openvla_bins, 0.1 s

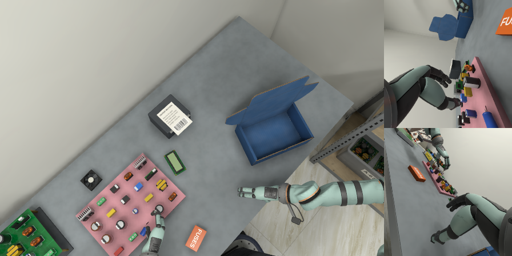R 202 233 1017, -33 25 91, -93 -26 -26, 67, tips 12 -1 105, 18 79 105, 4 79 105. L -129 303 951, -35 -29 89, -46 88 11, 38, tips 12 -14 105, 18 -65 105, 3 -65 105. Base. Camera 1096, 0 -33 -94

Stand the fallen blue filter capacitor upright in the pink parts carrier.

128 128 128 128 128 128 213 128 128 128 128 128 128 128 128 128 127 130 128 127 130 110 121 128 128 128 128 128 128 128 128 128 128 128 128
